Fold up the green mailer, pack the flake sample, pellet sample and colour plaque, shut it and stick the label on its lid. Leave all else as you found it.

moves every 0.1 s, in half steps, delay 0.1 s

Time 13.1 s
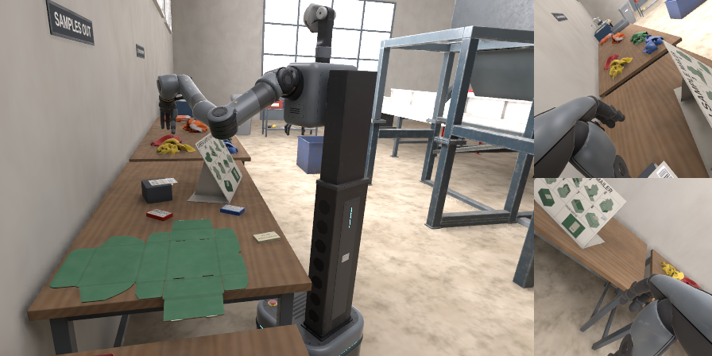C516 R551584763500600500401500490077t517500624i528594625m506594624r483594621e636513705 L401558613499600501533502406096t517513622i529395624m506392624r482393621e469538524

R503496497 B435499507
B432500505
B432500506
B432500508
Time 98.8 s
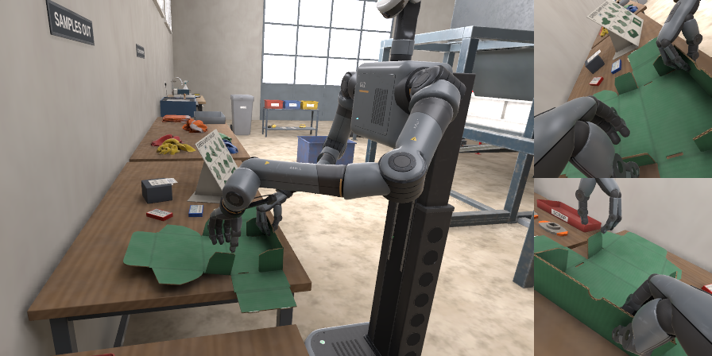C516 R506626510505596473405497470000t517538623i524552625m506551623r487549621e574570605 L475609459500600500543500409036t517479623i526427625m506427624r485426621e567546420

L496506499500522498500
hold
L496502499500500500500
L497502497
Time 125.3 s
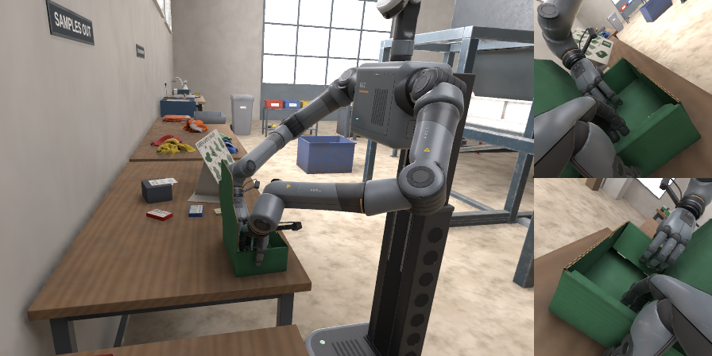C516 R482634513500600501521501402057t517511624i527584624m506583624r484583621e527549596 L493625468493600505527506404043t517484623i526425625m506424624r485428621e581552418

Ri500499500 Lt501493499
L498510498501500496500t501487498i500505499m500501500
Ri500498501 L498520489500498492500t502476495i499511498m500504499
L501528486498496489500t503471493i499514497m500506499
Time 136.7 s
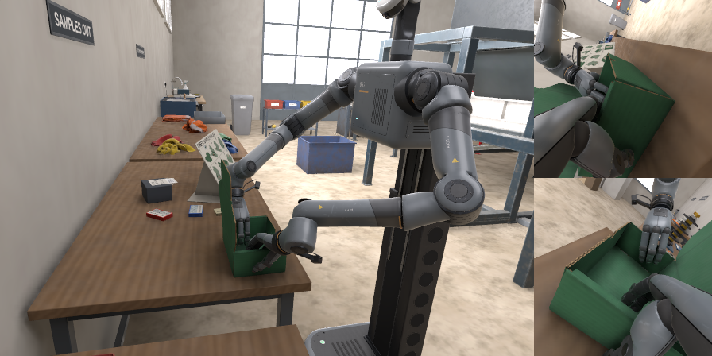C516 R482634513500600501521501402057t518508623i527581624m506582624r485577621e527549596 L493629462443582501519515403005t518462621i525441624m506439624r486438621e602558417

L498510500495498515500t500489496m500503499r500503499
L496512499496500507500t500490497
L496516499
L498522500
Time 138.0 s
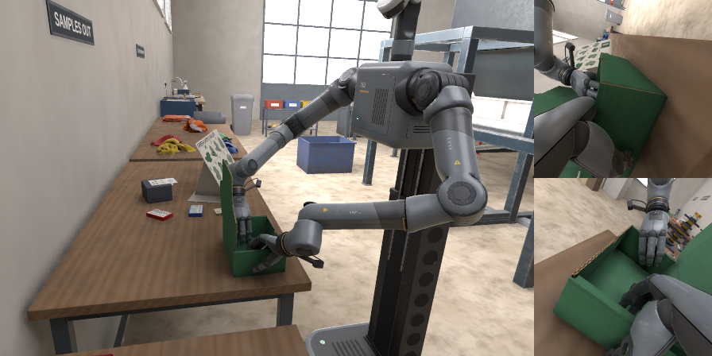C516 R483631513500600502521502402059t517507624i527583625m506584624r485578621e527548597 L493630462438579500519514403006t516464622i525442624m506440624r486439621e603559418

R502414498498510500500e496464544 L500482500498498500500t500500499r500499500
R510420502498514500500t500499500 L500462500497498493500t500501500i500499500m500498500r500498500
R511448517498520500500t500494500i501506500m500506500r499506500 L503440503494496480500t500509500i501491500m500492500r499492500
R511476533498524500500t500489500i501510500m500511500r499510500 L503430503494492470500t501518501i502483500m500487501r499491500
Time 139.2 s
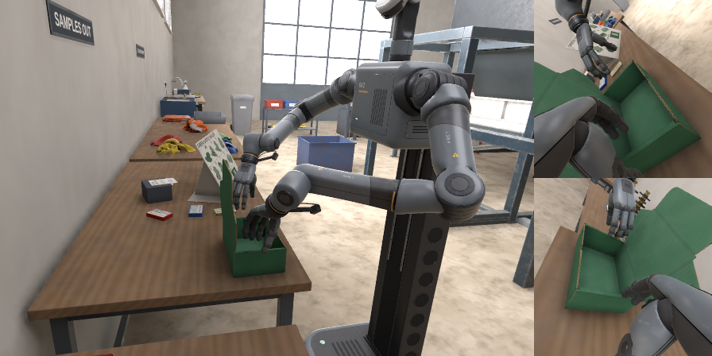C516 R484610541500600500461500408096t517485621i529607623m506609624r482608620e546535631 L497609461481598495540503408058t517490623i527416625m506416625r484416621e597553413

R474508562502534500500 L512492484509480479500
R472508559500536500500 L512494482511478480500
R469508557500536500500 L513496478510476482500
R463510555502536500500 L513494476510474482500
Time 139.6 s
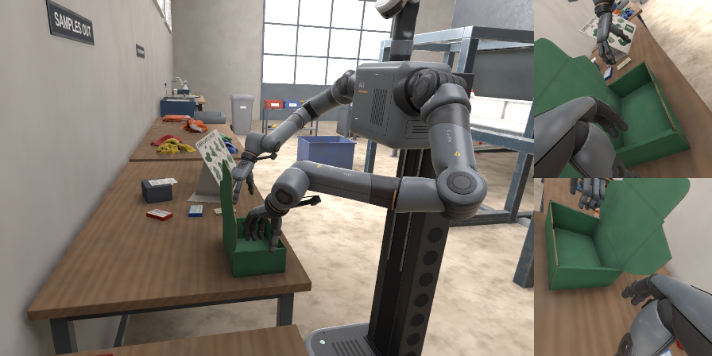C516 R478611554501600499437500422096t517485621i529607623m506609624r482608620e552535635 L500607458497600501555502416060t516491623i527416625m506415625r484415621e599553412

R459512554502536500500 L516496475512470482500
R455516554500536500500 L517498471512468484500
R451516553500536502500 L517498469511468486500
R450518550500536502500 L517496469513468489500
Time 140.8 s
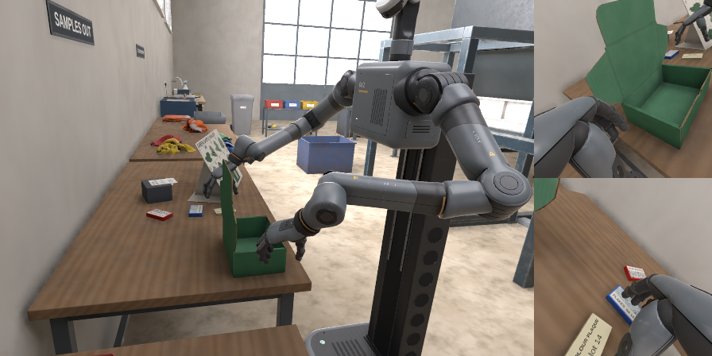C516 R457618576500600500406500465096t517485621i529607623m506609624r482608620e554545629 L513606439507594534598500479060t516491623i527416625m506415625r484415621e623552414

L520502467508464500500
L519502469508466500500
L512500482506480499500
hold
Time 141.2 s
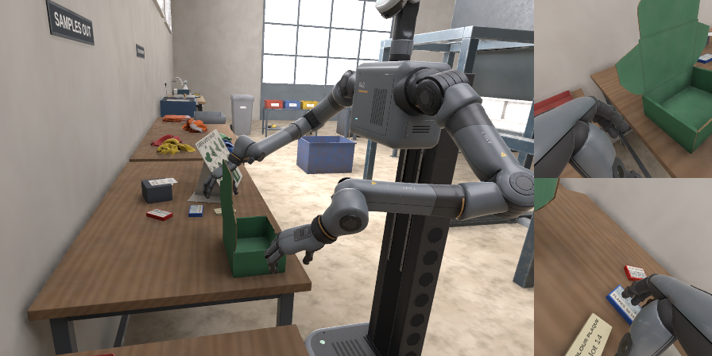C516 R457618576500600500406500465096t517485621i529607623m506609624r482608620e554545629 L516605432498591542600500504060t516491623i527416625m506415625r484415621e631553418

hold
hold
hold
L502500500
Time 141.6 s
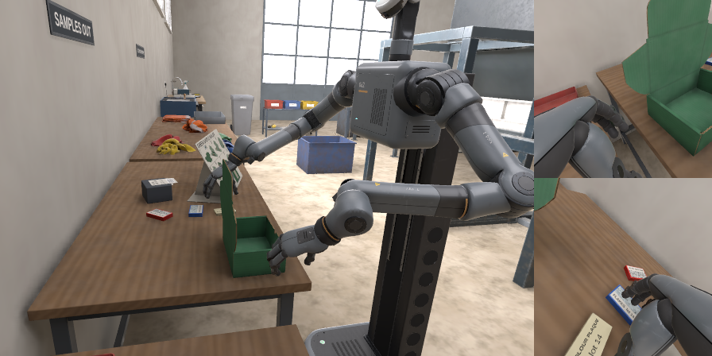C516 R457618576501600500406500465096t517485621i529607623m506609624r482608620e554545629 L516606432498591542600500505060t516491623i527416625m506415625r484415621e631553418

R504498501 L504500501
hold
hold
R500500500
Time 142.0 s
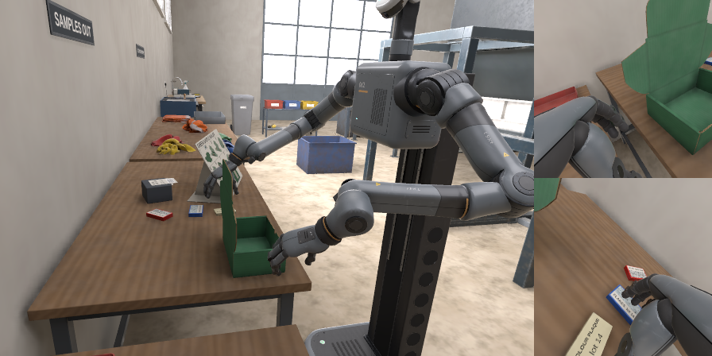C516 R457618576500600500406500465096t517485621i529607623m506609624r482608620e554545629 L517606432498591542600500505060t516491623i527416625m506415625r484415621e631553418

hold
R502502498
R513526487
R522552476t500503501i500499501m500498501r500498501
R517564481t500504501i500499500m500499500
R506560491t500508502i500497501m500498500r500496501
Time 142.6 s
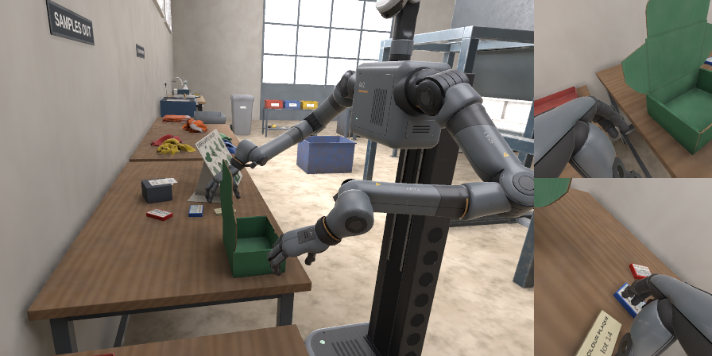C516 R460624574501600500406500465096t517486621i529607623m506608624r482608621e556548627 L517606432498591542600500505060t516491623i527416625m506415625r484415621e631553418

R500546498t500503501i500497501m500496500r500497500
R500530500t500504502i500497502m500496501
R500514502t500499500i500498501
R500506500
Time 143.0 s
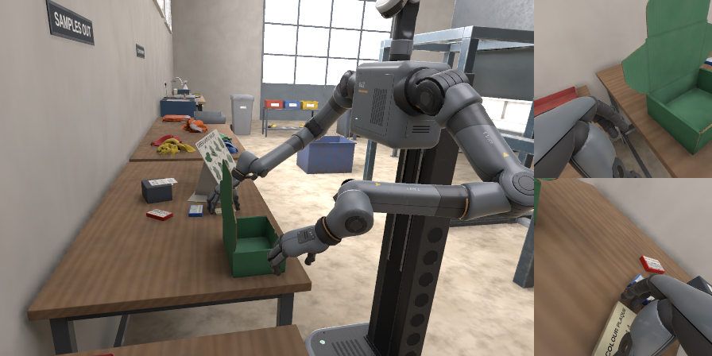C516 R461634573501600499407500464096t517492623i529604624m506604625r482604621e556554622 L517606432498591542600500505060t516491623i527416625m506415625r484415621e631553418

R500502500
hold
hold
Rt500505501i500496500m500496500r500495500
Rt500510501i499491500m500490500r501490500
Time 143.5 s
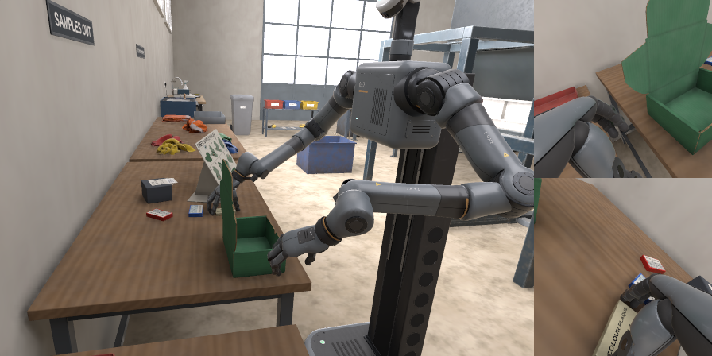C516 R461635573500600499407500464093t517492623i528600625m506603625r482603621e556554622 L517606432498591542600500505060t516491623i527416625m506415625r484415621e631553418

Rt500513500i499491499m500489500r501488500
Rt500503500i500497499m500488500r501490500
Rt500503501i501504500m500503500r500499500
Rt500511502i500501502m500503500r500502500
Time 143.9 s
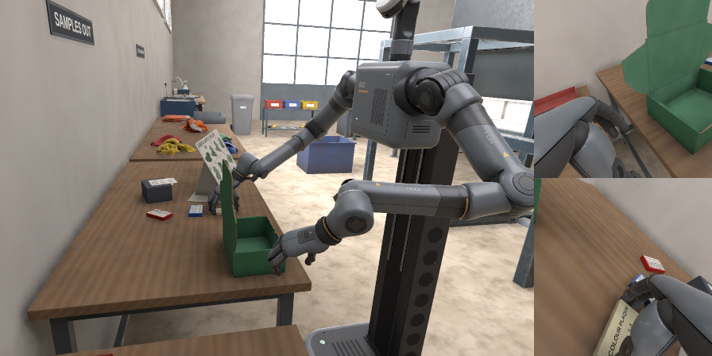C516 R460635573500600499407500464083t517495623i528596625m506594625r483593621e556554622 L517606432498591542600500505060t516491623i527416625m506415625r484415621e631553418

Rt500519503i500497502m500502501r500503500
Rt500515502m500499501r500498500
Rt500513501i500492501m500495500r500496501
Rm500494500r500495501
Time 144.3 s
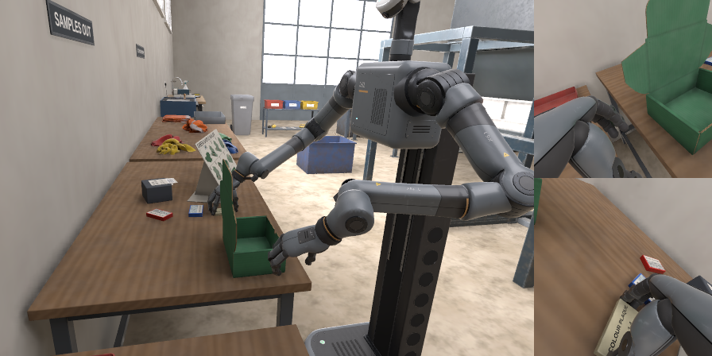C516 R461635573500600499407500465081t517500625i528599626m506598625r483597621e556554622 L517606432498591542600500505060t516491623i527416625m506415625r484415621e631553418

hold
Rm500495500
hold
R502484500
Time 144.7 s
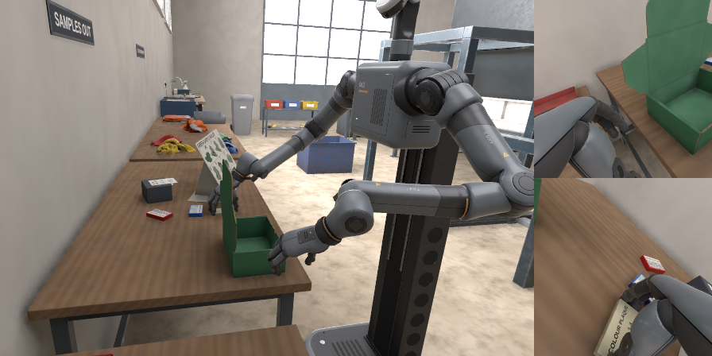C516 R461635573500600500407500464081t517500624i528597626m506597624r483596621e556554622 L517606432498591542600500505060t516491623i527416625m506415625r484415621e631553418

R502444500
R501424496
R509438488
R518454473500502500500
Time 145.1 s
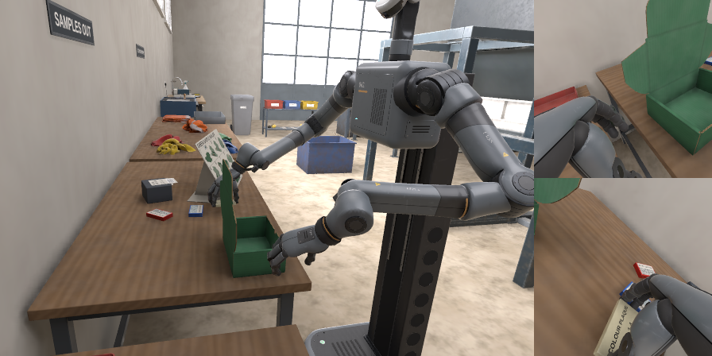C516 R462622572500600500406500465081t517500624i528597626m506597624r483596621e557549627 L517606432498591542600500505060t516491623i527416625m506415625r484415621e631553418

R531464452e510502502
R542470433500504500500e510512494
R551474419
R555476412500504500500
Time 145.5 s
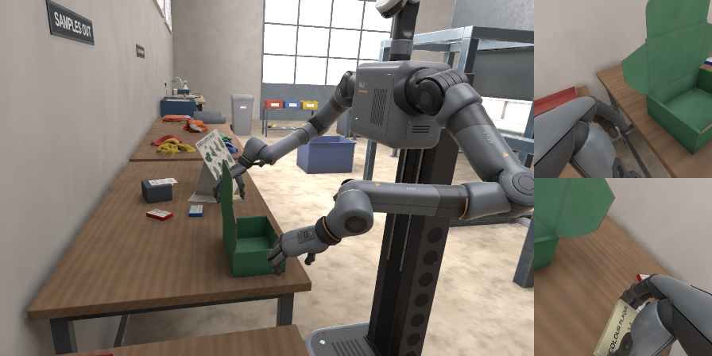C516 R470615558500600500406500467081t517499624i528597626m506597624r483596621e560552626 L517606432498591542600500505060t516491623i527416625m506415625r484415621e631553418

R553480407500504500500
R552484407500504500500
R548486402500506500500
R545490401
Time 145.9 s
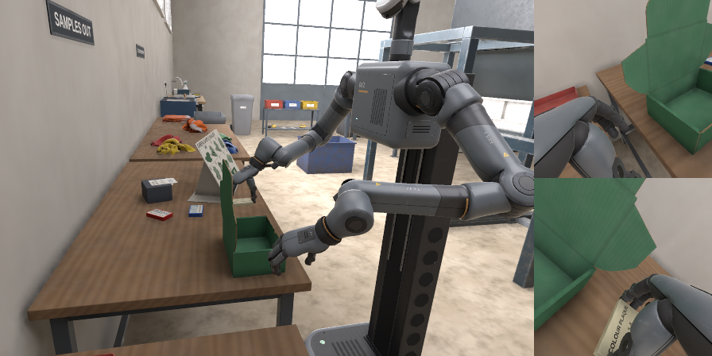C516 R482611537500600500404500471081t517500624i528597626m506597624r483596621e561561616 L517606432498591542600500505060t516491623i527416625m506415625r484415621e631553418

R541492400500504498500e485534437
R535494397498504498500e479532430
R525498397498504500500e479528421
R515500395500504500500e475524412
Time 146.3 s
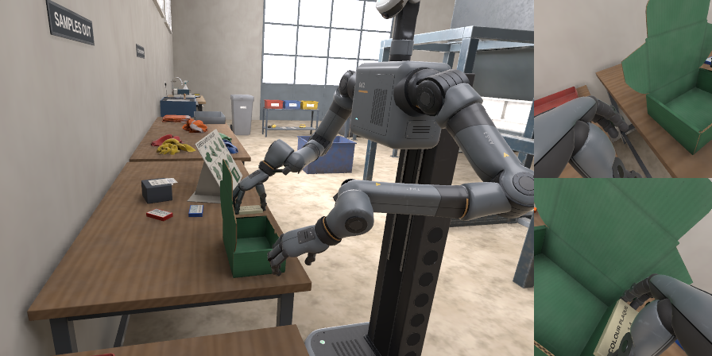C516 R489610514501600499403500474081t517499624i528597626m506597625r483596621e557568600 L517606432498591542600500505060t516491623i527416625m506415625r484415621e631553418

R508502393500504500500e471516408
R504504398500504500500e473508410
R501506412500504500500e479502421
R502516437e488500444
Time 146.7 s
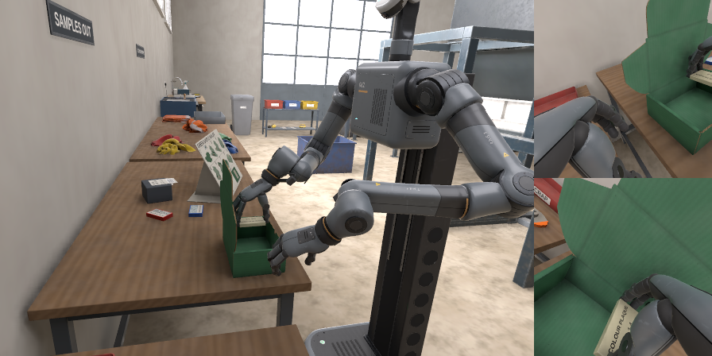C516 R490611492501600500403501477081t517500624i528597626m506597624r483596621e551570581 L517606432498591542600500505060t516491623i527416625m506415625r484415621e631553418

R502536472e499502475
R499556496e507504495
R499572504e509504498
R500574502e509504496
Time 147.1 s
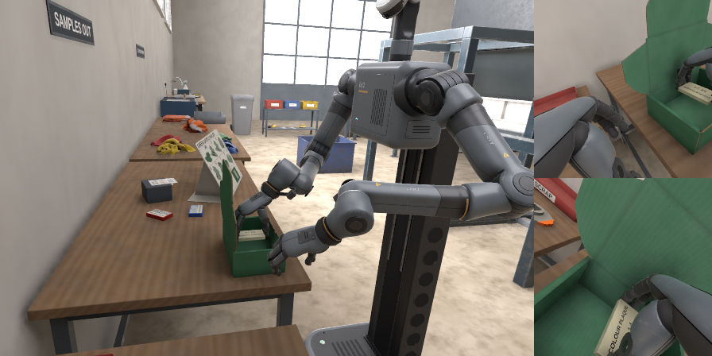C516 R490620488501600500403501477081t517500624i528597626m506597624r483596621e551571577 L517606432498591542600500505060t516491623i527416625m506415625r484415621e631553418

R500564500e508502494
R502548500e505502495
R502530500e503502497
R500516502e500500498
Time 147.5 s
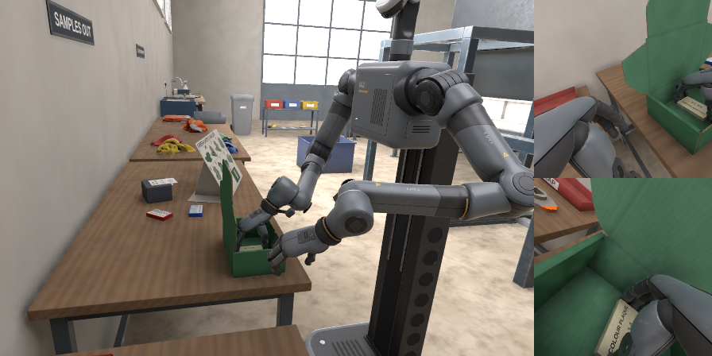C516 R491633489500600500403500477081t517499624i528597626m506597624r483596621e553571576 L517606432498591542600500505060t516491623i527416625m506415625r484415621e631553418

hold
hold
hold
hold
R498500500500500500500
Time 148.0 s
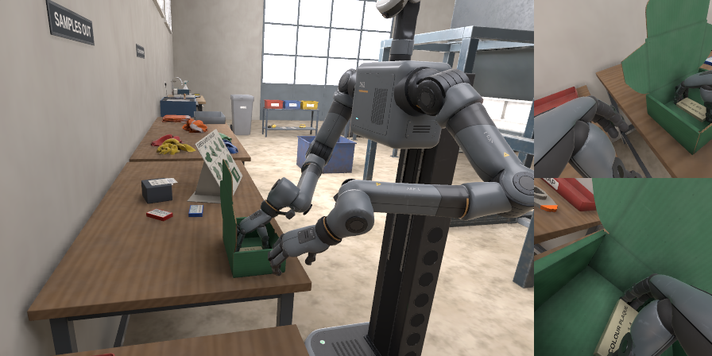C516 R491634488500600500403500477081t517499624i528596626m506596624r483596621e553571575 L517606432498591542600500505060t516491623i527416625m506415625r484415621e631553418

hold
hold
hold
R500500500
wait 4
Rt501508501i500497501m500498501r500499500
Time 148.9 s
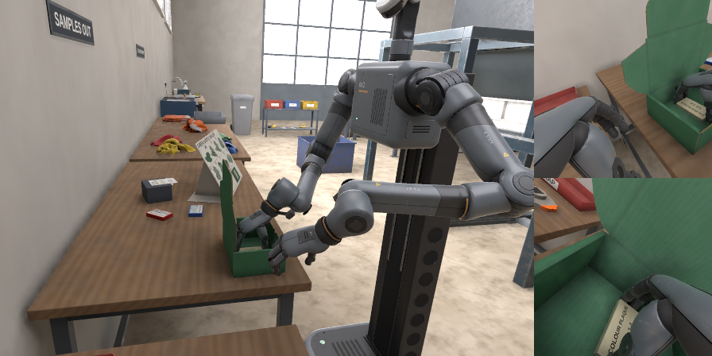C516 R490633488500600500403500477081t517499624i528596626m506596624r483596621e553571575 L517606432498591542600500505060t516491623i527416625m506415625r484415621e631553418

R500504502t500501500i500499500m500499500r500499500
R502506502t500499500i500501500m500501500r500501500
R502506502500502498500t500498500i500501500m500502500r500502500
Rt500498500i500501500m500503500r500503500
Rt500498500i500502500m500503500r500503500
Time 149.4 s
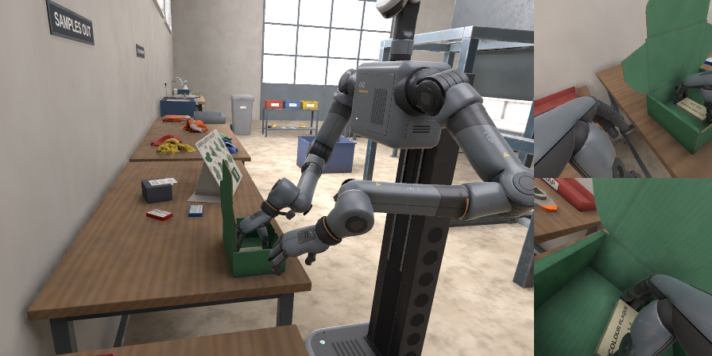C516 R491634488500600500403500478085t517497624i528598626m506598624r483597621e553571575 L517606432498591542600500505060t516491623i527416625m506415625r484415621e631553418

Ri500502499m500504500
Rt500499500
Rt500499500i500501500m500504500
hold
Ri500498501m500504501
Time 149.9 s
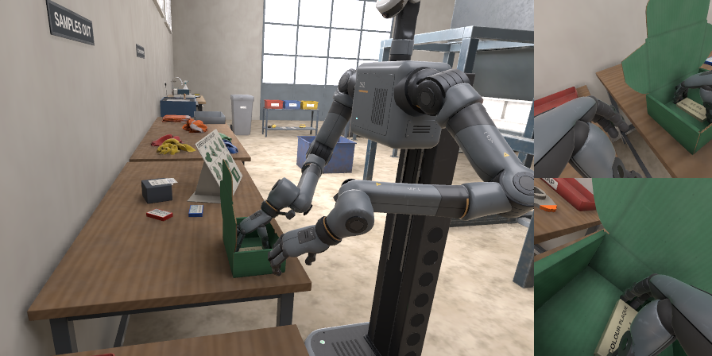C516 R491634488500600500402500478089t516495624i529601625m506599624r483600621e553571575 L517606432498591542600500505060t516491623i527416625m506415625r484415621e631553418

Ri500497501
R500502502m500504501
R498500502m500504500
R498482502
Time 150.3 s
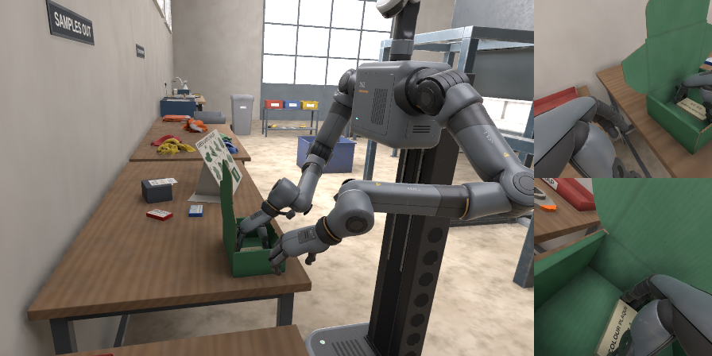C516 R491633488500600500402500478089t516495624i528599626m506602625r483600621e553571575 L517606432498591542600500505060t516491623i527416625m506415625r484415621e631553418

R500442502t500501500
R500412500t500499500i500501500r500502500
R502406500t500499500
R501420513t500503500i500499499m500495500r500496500e490494516
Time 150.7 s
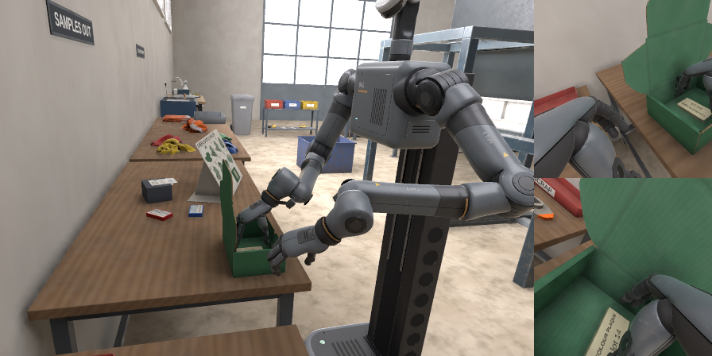C516 R490623489500600500402500478089t516495624i528598626m506604625r483600621e553571577 L517606432498591542600500505060t516491623i527416625m506415625r484415621e631553418

R504450538i500499499m500490500r500496500e498496536
R504474566t500501500i500500499m500495500r500496500e514500556
R504484591500502500500i500503498m500495500r500496500e526500576
R502488601500504500500i500504498e529494580
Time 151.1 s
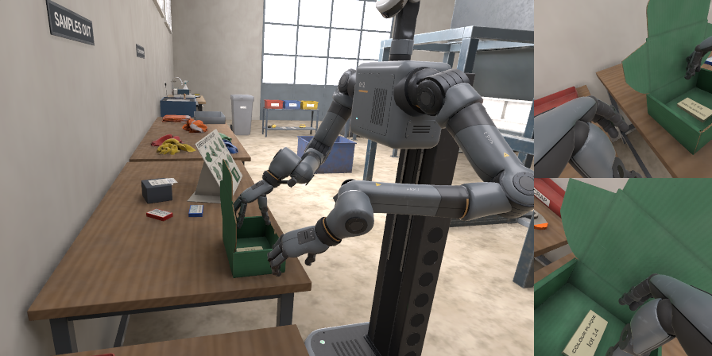C516 R491610499500600500402500478082t517496624i528594627m506597625r483597621e555571589 L517606432498591542600500505060t516491623i527416625m506415625r484415621e631553418

R498492602i500504498m500497500e529488580
R491498594500502500500t500502499i501509498e527484574
R482500588e522480564
R475500583502504500500t500503500e516478555
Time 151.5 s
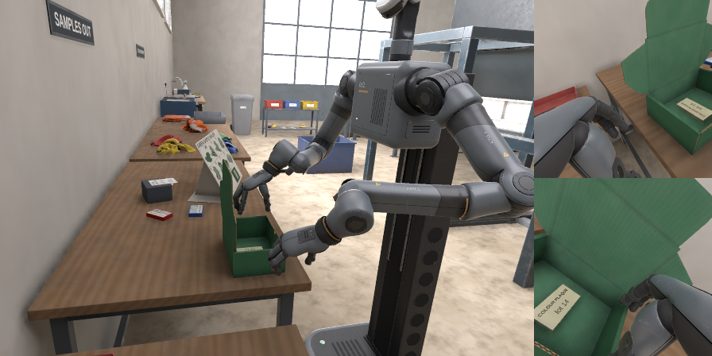C516 R490608521500600499402500480082t517497624i528597626m506594625r483594621e561567606 L517606432498591542600500505060t516491623i527416625m506415625r484415621e631553418

R468502579t500501500i500502499m500499500
R460504579500502498500t500506501i500497501m500498500
R452504575500502498500t500501500i500498499m500501500
R445504574500504500500i500500499m500501500
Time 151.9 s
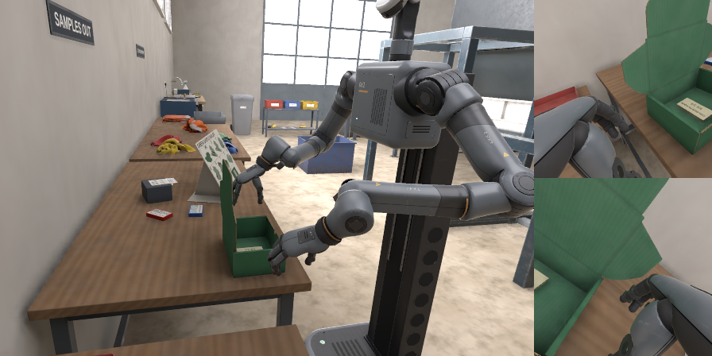C516 R483609537501600500402500482079t517499624i528598626m506593625r483594621e563563614 L517606432498591542600500505060t516491623i527416625m506415625r484415621e631553418

R437506572i500501498
R429508568e477476519
R424510565500504500500i500502498e468476513
R416512563i500498499
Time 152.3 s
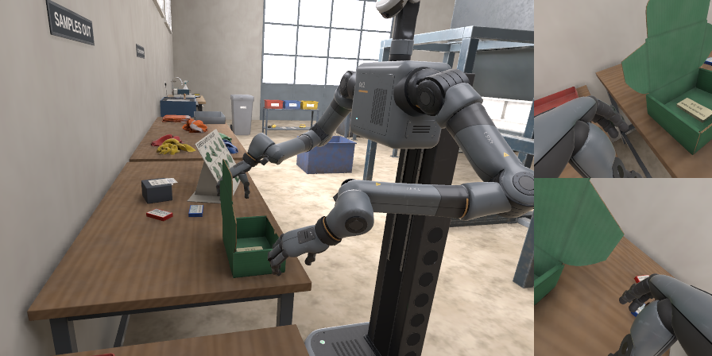C516 R467611554501600499401501484079t516500624i528597625m506594625r483594621e558557620 L517606432498591542600500505060t516491623i527416625m506415625r484415621e631553418

R413514558t500503500i500498500m500499500
R412514554502502502500t501509501i500495501m500497500
R411516550502504502500t501500500i500499500m500499500
R410520545t500497500i500499500m500501500
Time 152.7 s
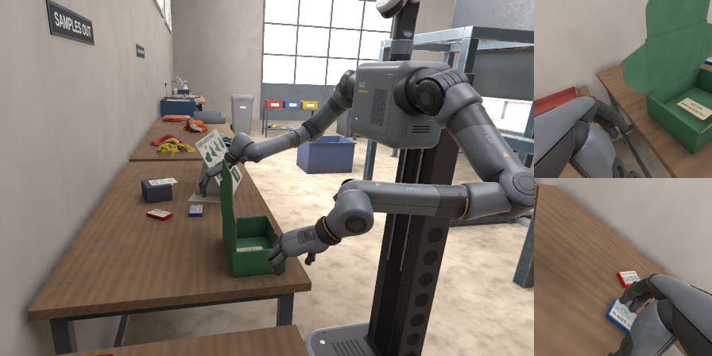C516 R448614567501600500401501486072t517504624i528594625m506592625r483594621e547554616 L517606432498591542600500505060t516491623i527416625m506415625r484415621e631553418

R406522543500502502500
R424518530
R462508514
hold
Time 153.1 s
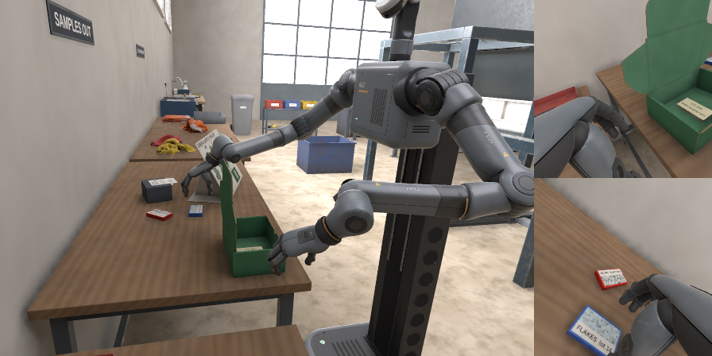C516 R431618575501600499401501488077t517500624i528594625m506593625r483594621e538551610 L517606432498591542600500505060t516491623i527416625m506415625r484415621e631553418

hold
hold
hold
hold
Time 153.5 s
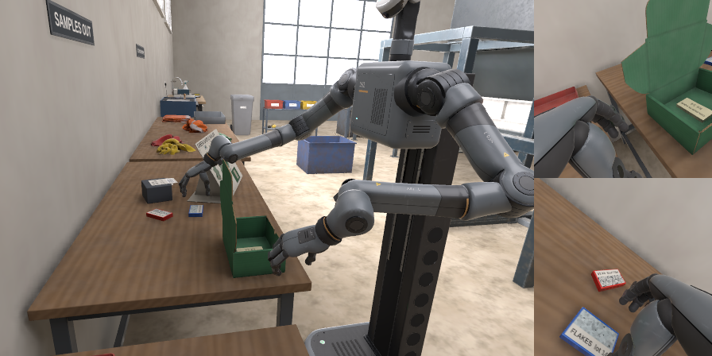C516 R431618575500600500401500488077t517500624i528594625m506594625r483594621e537551609 L517605432498591542600500505060t516491623i527416625m506415625r484415621e631553418

R498504500
hold
hold
hold
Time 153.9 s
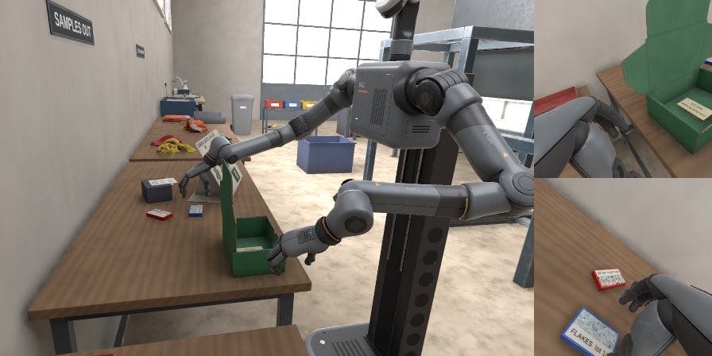C516 R430619575500600500401500488077t517500624i528594625m506594625r483594621e537551609 L517606432498591542600500505060t516491623i527416625m506415625r484415621e631553418

hold
R502530480
R504558466i500498500m500497500r500498500
R502566474t500503500i500497500r500497500
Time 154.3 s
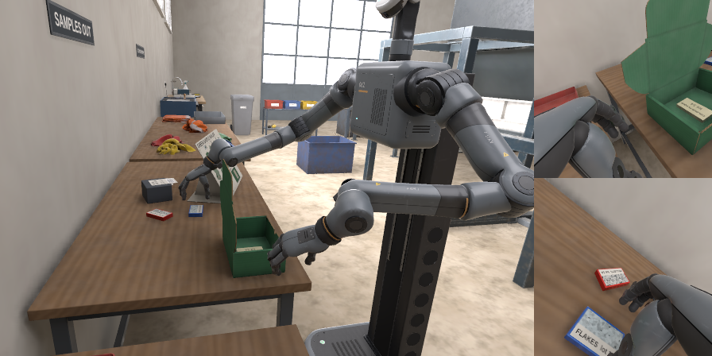C516 R431625572500600500401500487077t517500624i528593625m506593625r483594621e537554605 L517606432498591542600500505060t516491623i527416625m506415625r484415621e631553418

R498558489500502500500i500495500m500495500r500496500
R500544498m500497500r500496500
R502528500t500502499
R500514502t500500499i500501500
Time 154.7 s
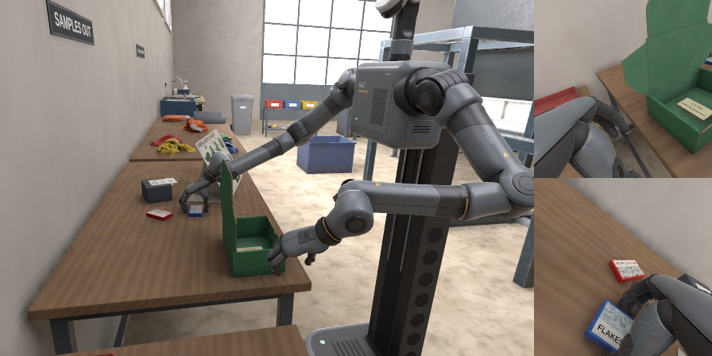C516 R431635570500600500401500488069t517503624i527589625m506589624r484589621e535556599 L517606432498591542600500505060t516491623i527416625m506415625r484415621e631553418

R500508500t500503500i500497500m500499500
Rt500509500i500494500m500498500
Rt500511501i500493500m500497500
Rt500508500i500497500m500498500
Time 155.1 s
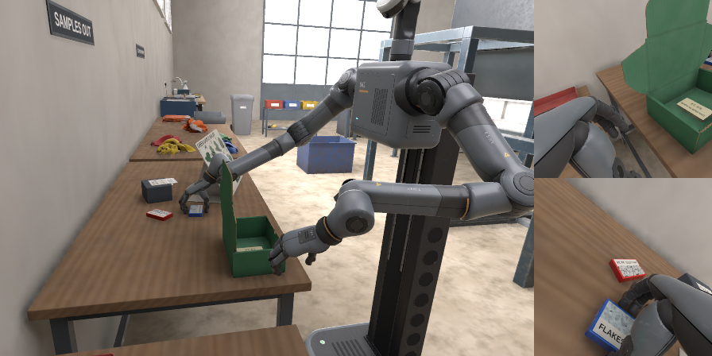C516 R431635570500600500401500488065t517505623i527586625m506587624r484589621e535556598 L517606432498591542600500505060t516491623i527416625m506415625r484415621e631553418

Rt501508500i500495500m500495500r501490500
Rt501513500i499492500m500494500
Rt501515499i499490499m500493499r501491500
Rt501516499i499490499m500494500r501494500
